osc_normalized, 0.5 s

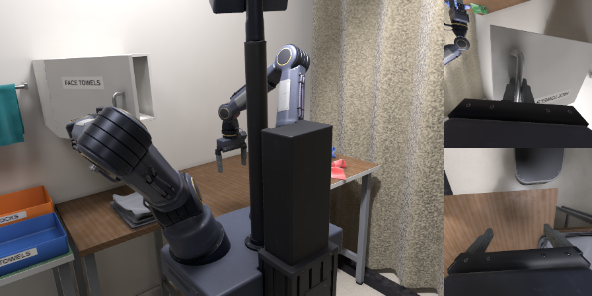R 393 -226 203, 0 0 -100, -1 100 0, 110. L 359 217 482, 76 -65 -1, 65 76 1, 12. Base. Camera -656 548 665, 79 -55 -28, -58 -81 -6

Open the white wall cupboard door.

[0.000, 0.000, 0.000, 0.000, 0.000, 0.000, -0.99, -0.019, 0.042, -0.001, 0.009, -0.008, -0.039, 1.00, 0.000, 0.000, 0.000]
